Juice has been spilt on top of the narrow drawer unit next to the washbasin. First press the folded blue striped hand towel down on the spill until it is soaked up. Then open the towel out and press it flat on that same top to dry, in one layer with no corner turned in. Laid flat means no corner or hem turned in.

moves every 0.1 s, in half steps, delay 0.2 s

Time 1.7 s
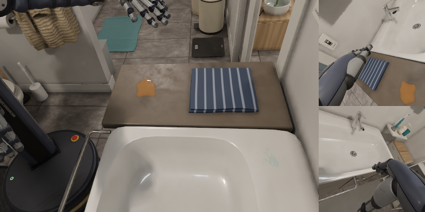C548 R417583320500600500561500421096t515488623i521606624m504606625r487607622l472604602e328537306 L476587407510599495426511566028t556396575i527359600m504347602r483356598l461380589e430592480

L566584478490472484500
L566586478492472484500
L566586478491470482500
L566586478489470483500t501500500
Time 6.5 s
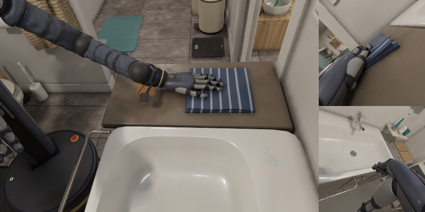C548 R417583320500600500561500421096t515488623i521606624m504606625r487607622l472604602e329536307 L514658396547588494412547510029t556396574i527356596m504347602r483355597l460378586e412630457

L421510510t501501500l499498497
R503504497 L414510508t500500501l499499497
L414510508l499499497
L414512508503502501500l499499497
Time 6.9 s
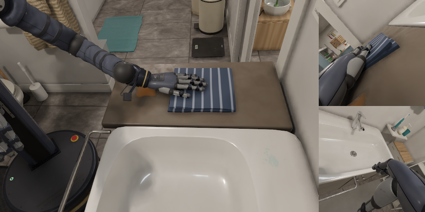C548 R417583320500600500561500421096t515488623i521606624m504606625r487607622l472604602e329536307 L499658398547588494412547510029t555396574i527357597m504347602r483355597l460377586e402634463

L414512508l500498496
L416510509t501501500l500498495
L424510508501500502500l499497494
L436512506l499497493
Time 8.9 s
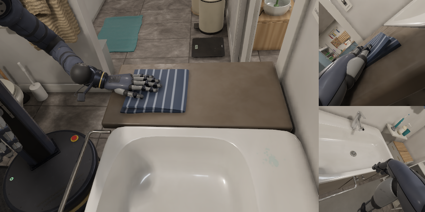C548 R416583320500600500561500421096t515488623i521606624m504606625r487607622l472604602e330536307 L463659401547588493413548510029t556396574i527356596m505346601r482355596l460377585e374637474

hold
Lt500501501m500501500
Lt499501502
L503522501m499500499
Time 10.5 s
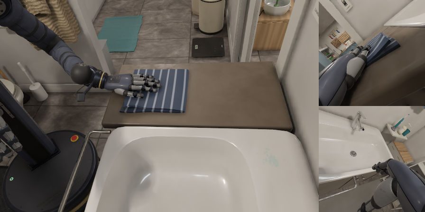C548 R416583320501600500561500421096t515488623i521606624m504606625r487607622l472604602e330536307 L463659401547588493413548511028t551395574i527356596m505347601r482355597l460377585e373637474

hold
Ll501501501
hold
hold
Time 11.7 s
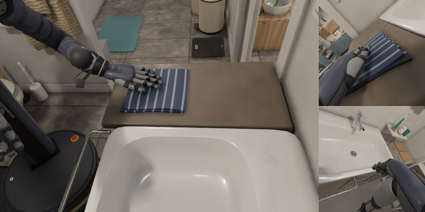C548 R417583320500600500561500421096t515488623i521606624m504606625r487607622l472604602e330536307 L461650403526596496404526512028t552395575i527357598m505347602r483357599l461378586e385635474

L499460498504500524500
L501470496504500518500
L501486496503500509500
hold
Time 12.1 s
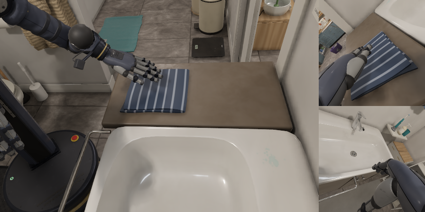C548 R417583321500600500561500421096t515488623i521606624m504606625r487607622l472604602e329537306 L460639404506600499401506514030t556396574i527356597m505347602r482355598l460377585e400633468

hold
hold
hold
hold
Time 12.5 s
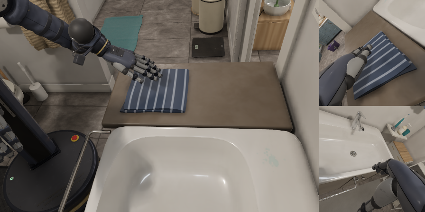C548 R417583320500600500561500421096t515488623i521606624m504606625r487607622l472604602e328537305 L459636403502600501401502514030t556396574i527356597m505347602r482355598l460377585e403632465

L503504501
L502504499
hold
L503506503
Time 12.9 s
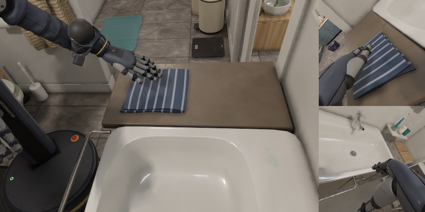C548 R416583319500600500561500421096t515488623i521606624m504606625r487607622l472604602e328537306 L459636403502600501401502514030t556396574i527356597m505347602r482355598l460377585e403632466

hold
hold
Lt503502501i500502502
Lt518518511i498510510m500506506r500502502
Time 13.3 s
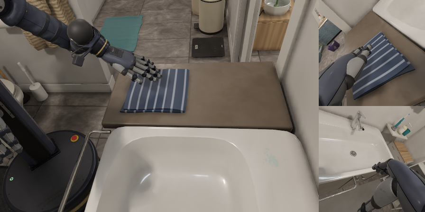C548 R416583319500600500561500421096t515488623i521606624m504606625r487607622l472604602e329536307 L459636403502600501401502514030t556396574i527356597m505347602r482355598l460377585e402632466

Lt521547530i496519518m500519515r502510510l502503504
Lt501575544i495527521m499534520r504524518l505507508
Lt458591541i496527517m499533516r504531520l509513513
Lt445573523i498519510m500528508r503521512l510515513
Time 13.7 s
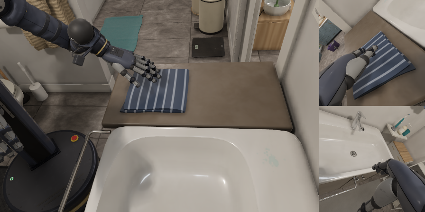C548 R417583320500600500561500421096t515488623i521606624m504606625r487607622l472604602e329536307 L459636403502600501401502514038t572412585i525365606m505354609r483358601l460377586e402632466

Lt454543505i499510504r502515506
Lt477520497r501508503
Lt489508498l501503502
L503506497499500498500t495491500i500507500m500509500r500511501l501507504
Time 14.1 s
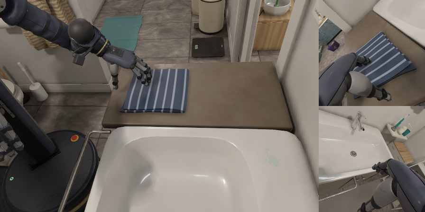C548 R417583320500600500561500421096t515488623i521606624m504606625r487607622l472604602e329536307 L459636403502600501401502514096t526504625i521395624m504391625r487388620l470393600e402632466

L505510496499500496500t498485501i500509500m500513500r500513500l501509505
L506514493499500496500t499486501i500509500m500513501
L507514495498500494500t500488500i500509499m500513500r500511500l501506503
L507514495498500494500t500488500i500511500m500512500r500512500l501510503
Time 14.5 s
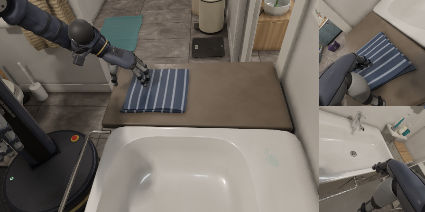C548 R417583320500600500561500421096t515488623i521606624m504606625r487607622l472604602e328537306 L460637403504600500401504514084t515502625i521404626m504401625r488401622l472400605e402633466

L505516496498498494500t500495500i500511500m500512500r500512500l501511502
L506516498t500496500i500505500m500505500r500505500l500508501
L504516499t500497500i500504500m500505500r500505500l500505500
L504516501t500492500i500503500m500501500l500503500
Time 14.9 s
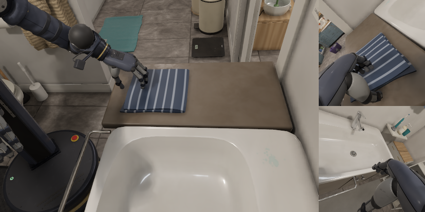C548 R417583320500600500561500421096t515488623i521606624m504606625r487607622l472604602e328537306 L461639402508600499401508513057t515488625i521417626m504416625r488415622l473412609e399634467

L504514501t500499500i500502500m500502500
L503510501t500493499i500505499m500503499r500507500l500507500
L503510501t500502500i500501500m499501500r500501500l500501500
Li501501500r500499500l500499500
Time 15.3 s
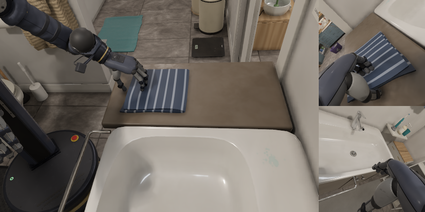C548 R416583320500600500561500421096t515488623i521606624m504606625r487607622l472604602e328537306 L461641402509600499401509513049t515484625i521420626m504420625r488420622l473418609e398634467

hold
Lt500502500
Lt500495500i500505500m500505500r500505500l500505500
hold
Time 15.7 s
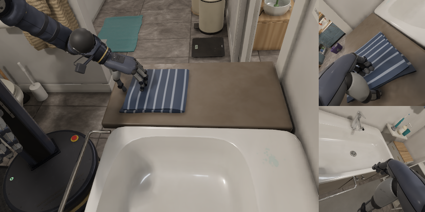C548 R416583320500600500561500421096t515488623i521606624m504606625r487607622l472604602e329537307 L461641402509600499401509513049t515485625i521421625m504421625r488421622l473419609e397634468

Lr500505500l500505500
Lt500495500i500505500m500505500r500505500l500505500
Lt500496500i500505500r500506500l500505500
Lt500495500i500505500m500505500l500505500
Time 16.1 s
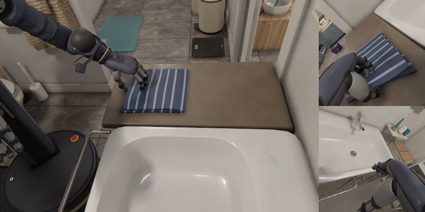C548 R417583320500600500561500421096t515488623i521606624m504606625r487607622l472604602e329536307 L461641402509600498401509513042t515481625i521423625m504423625r488425622l473423609e397634468

Lt500495500i500506500m500505500r500506500l500505500
Lt500495500i500506500m500505500r500506500l500505500
L500512500t500494500i500506500m500506500r500506500l500505500
Lt500493499i500508499m500501499r500506500l500505500
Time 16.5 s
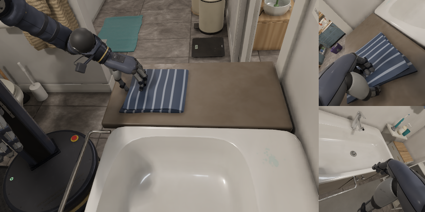C548 R416583320500600500561500421096t515488623i521606624m504606625r487607622l472604602e329536307 L461641402509600498401509513037t515477625i521425626m504425625r488431622l472429609e397634468

Lt500492499i500503499m500501499r500506500l500505500
L501510502t500490498i500507499m500504499r500498500l500499500
L503510501t502477493i500514497m500508499
L503512501t504465486i499522494m500512497
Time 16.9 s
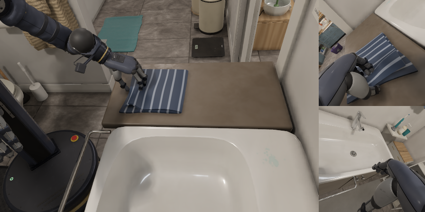C548 R416583320500600500561500421096t515488623i521606624m504606625r487607622l472604602e329536307 L461641402510600498401510513033t515475625i521427626m504426625r488439622l472436609e397634468

Lt505463483i499523493m500511496
Lt505469485m500508497l500501500
Lt505477489m500506499r500501500
Lt505479490i500519494
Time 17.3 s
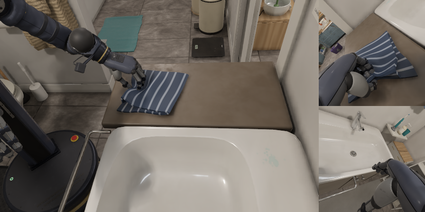C548 R416583320501600500561500421096t515488623i521606624m504606625r487607622l472604602e329536307 L461641402509600498401509513010t514459621i520433625m504434624r488436622l472433609e397634468

Lr500502500l500501500
L506506498500500500500t506477489i500519494m501507498l500502500
L508500497501500504500i499519494r500502500
L513496495501502508500i499519494
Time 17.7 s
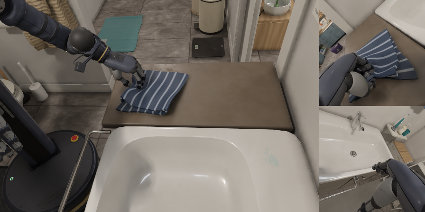C548 R416583320500600500561500421096t515488623i521606624m504606625r487607622l472604602e329536307 L461641402510600498401510513008t513458620i521434625m504435624r488437622l472434609e397634468

L518484491502502512500m500509497r500502500l500501500
L521468492502500512500t506480490i499519493l500501500
L521460492504500511500i499518493l500502500
L519460493503502509500m500509497r500501500
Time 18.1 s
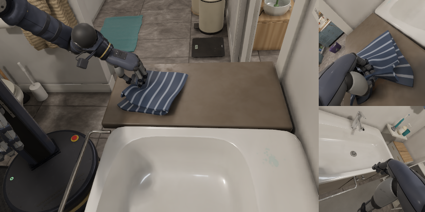C548 R417583320500600500561500421096t515488623i521606624m504606625r487607622l472604602e329537306 L462639403507600498401507513003t513453619i521435625m504434624r488438622l472436609e402633466

L514474493i499519493r500501500
L507492495499500503500t506481489
R503504497 Lr500501500l501501500
Lt506480489m501508497r500501500
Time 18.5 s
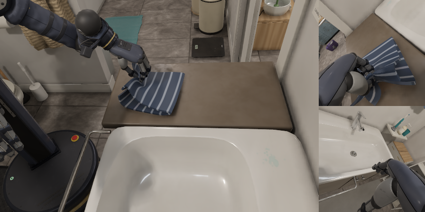C548 R417583320500600500561500421096t515488623i521606624m504606625r487607622l472604602e328537305 L466630402500600500401500514000t513452619i521437625m504437624r488440622l472438609e411630460

hold
Ll500501500
hold
hold
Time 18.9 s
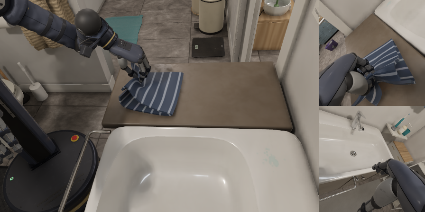C548 R416583319500600500561500421096t515488623i521606624m504606625r487607622l472604602e328537306 L466630401499600500401499514000t513452619i521437625m504437624r488441622l473439609e411630460

hold
hold
Li499505498
L505504502i499491500
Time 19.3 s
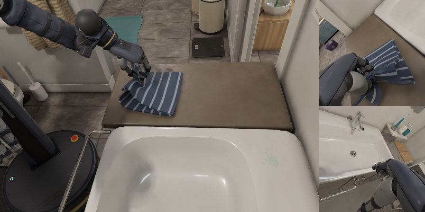C548 R416583319500600500561500421096t515488623i521606624m504606625r487607622l472604602e329536307 L466630401499600500401499514000t513452619i521437625m504437624r488441622l473440609e410630461

Li499491500m500509497
Li500490500
Li500491500
Lt501489493
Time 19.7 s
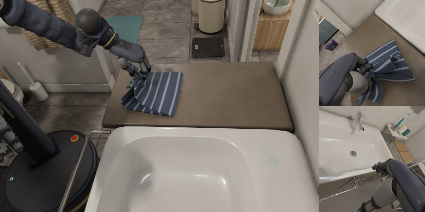C548 R417583320500600500561500421096t515488623i521606624m504606625r487607622l472604602e329536307 L466630402499600500401499514000t517446617i521428625m504436625r488441622l473440609e410630461

Li500498500
hold
hold
hold
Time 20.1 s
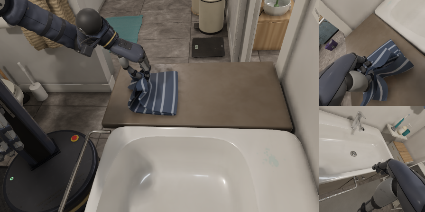C548 R417583320500600500561500421096t515488623i521606624m504606625r487607622l472604602e329536307 L466630402499600500401499514000t519439613i521419625m504439624r488441622l473440609e411630461

hold
L500502494
hold
hold
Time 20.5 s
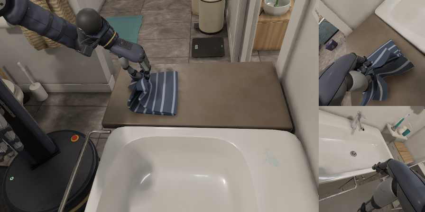C548 R417583320500600500561500421096t515488623i521606624m504606625r487607622l472604602e328537306 L466630402499600500401499514000t519439613i521418625m504439624r488441622l473440609e411630460

hold
L504504499
hold
L500504500501500497500
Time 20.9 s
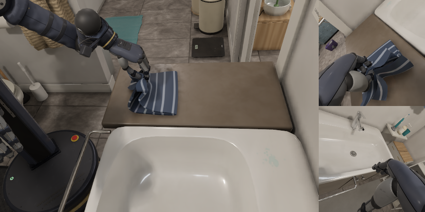C548 R417583320500600500561500421096t515488623i521606624m504606625r487607622l472604602e328537306 L466630401499600500401499514000t519439613i521418625m504439624r488441622l473440609e411630460

L492502503499500492500
L486502503498498488500
L482502504498498484500
L481502505498498484500
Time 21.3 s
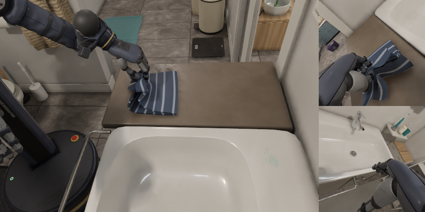C548 R417583319500600500561500421096t515488623i521606624m504606625r487607622l472604602e328537306 L465630401502600500401502514000t519438613i521418625m504439624r488441622l473440609e410630461

L481502505498498484500
L485502505497500486500
L489504504498500488500
L493504505499500492500
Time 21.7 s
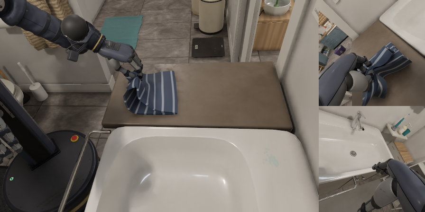C548 R416583319500600500561500421096t515488623i521606624m504606625r487607622l472604602e329536307 L461629401514599499402514512000t520438613i521418625m504439624r488441622l473440609e404632465

L499504503
hold
hold
hold
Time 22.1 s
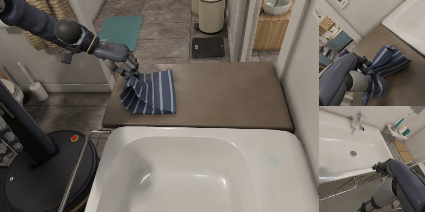C548 R416583320500600500561500421096t515488623i521606624m504606625r487607622l472604602e329536307 L459629402521598498403521512000t520438612i521418625m504439624r488441622l473440609e400633468

hold
hold
L502504499
hold
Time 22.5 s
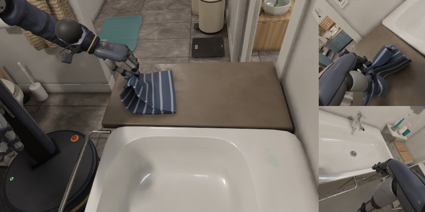C548 R417583320500600500561500421096t515488623i521606624m504606625r487607622l472604602e329536307 L459629402521598498403521512000t520438612i521418625m504439624r488441622l473440609e400633468

hold
hold
Lt494520511i500504500m500490501r500492499l500490500
Lt493527512l500487501
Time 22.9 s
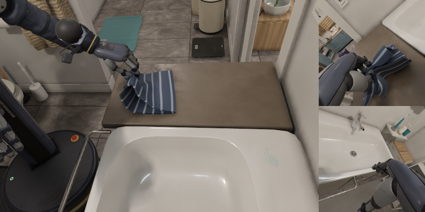C548 R417583320500600500561500421096t515488623i521606624m504606625r487607622l472604602e329537306 L459629402521598498403521512000t520438612i521418625m504439624r488441622l473440609e400633468

Lt493527511r500492500l501487501
Lm500491501r500490501l500489500
Lm500494500r500489501
Lr500492500
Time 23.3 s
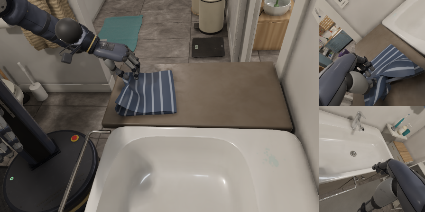C548 R417583320500600500561500421096t515488623i521606624m504606625r487607622l472604602e328537306 L459629402521598498403521512019t514460623i521422625m504430625r488434621l473428610e401633467

hold
hold
hold
hold
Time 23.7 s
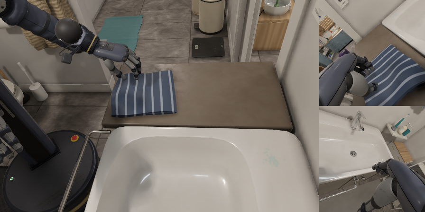C548 R416583320500600500561500421096t515488623i521606624m504606625r487607622l472604602e329537306 L459629402521598498403521512027t512465624i521422625m504424625r488423622l472421610e401633468

hold
L503504503
L506504504
L506504504
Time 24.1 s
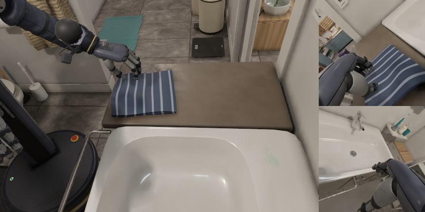C548 R416583320500600500561500421096t515488623i521606624m504606625r487607622l472604602e329537307 L459629402521598498403521512028t512466624i521422625m504424625r488423622l472421610e400633468

hold
hold
hold
L495506493499496503500t503518500m500499500r500499500l500499500
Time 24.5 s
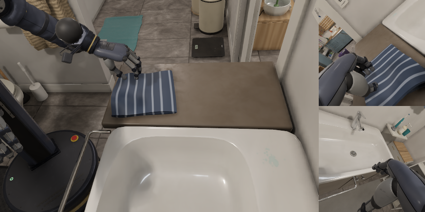C548 R416583320500600500561500421096t515488623i521606624m504606625r487607622l472604602e329536307 L459629402521598498403521512028t512466624i521422625m504424625r488423622l472421610e400632469

L486506486500492506500t503519500m500498500r500498500l500498500
L480506482501492508500t502516500
L477506478500490511500
L476508475500488513500e519506459
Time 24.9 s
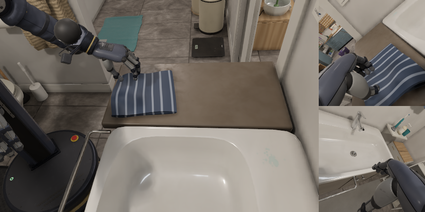C548 R417583320500600500561500421096t515488623i521606624m504606625r487607622l472604602e329536307 L457629401519598498402519509040t515478625i521422625m504423625r488423622l472420610e401633466

L476508475500490513500
L477514478502492510500
L480524480501492508500
L489532487
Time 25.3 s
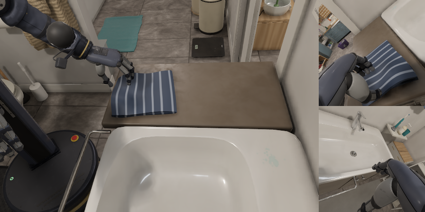C548 R417583320500600500561500421096t515488623i521606624m504606625r487607622l472604602e329537306 L452630397511599499401511502047t515484624i521422625m504422625r488422622l472419610e404635458

L497538497
L501538504
L505534507
L507528506
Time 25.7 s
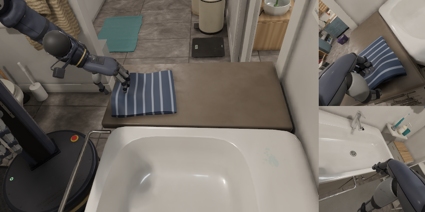C548 R416583319500600500561500421096t515488623i521606624m504606625r487607622l472604602e329536306 L448635393508600500400508498047t515484624i521422625m504422625r488422622l472419610e401637456

L507524506
L506520504
L503516501i500499500m501499500
hold
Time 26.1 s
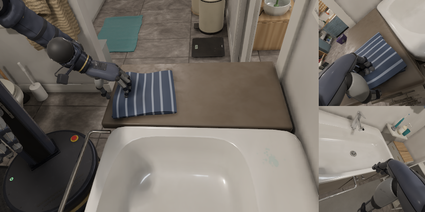C548 R417583320500600500561500421096t515488623i521606624m504606625r487607622l472604602e330536308 L448641394508600500400508498047t515484624i521422625m504422625r488422622l472419610e397637460

hold
L504512499i499499500m500499501
hold
Lt500495500i499504500m500503501r500504500l500503500
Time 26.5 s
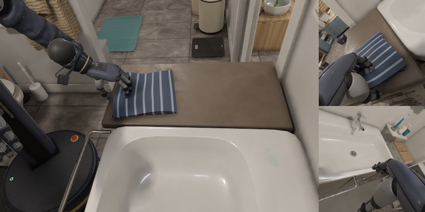C548 R416583320500600500561500421096t515488623i521606624m504606625r487607622l472604602e330536307 L448641394509600500400509498047t515485624i522422625m504422625r488421622l472419610e396637460

Li500505500m500504501r500505500
Lt500495500m500504500r500505500l500503500
Lt500495500i500505500m500505500r500505500l500503500
L500510500t500496500i500505500m500505500r500505500l500503500
